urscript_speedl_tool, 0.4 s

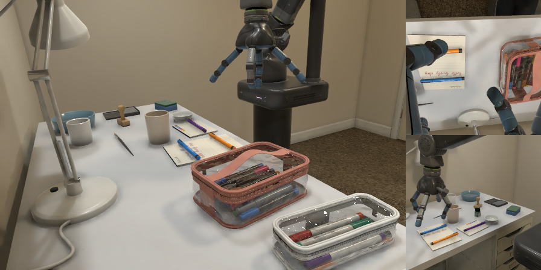R 127 141 750, -4 99 -12, -34 -13 -93, 73, tips 0 -51 147, 114 0 129, 0 38 140, -114 0 129. Camera 329, -2 34 94, 100 6 0

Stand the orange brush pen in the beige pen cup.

speedl(in_tool([-0.099, -0.003, 0.066, -0.11, 0.00, 0.64]), a=5)
rq_move(186)
set_thumb([0.000, 0.040, -0.032])
set_index([0.000, 0.000, 0.000])
set_middle([0.000, -0.031, -0.006])
set_ring([0.000, 0.000, 0.000])
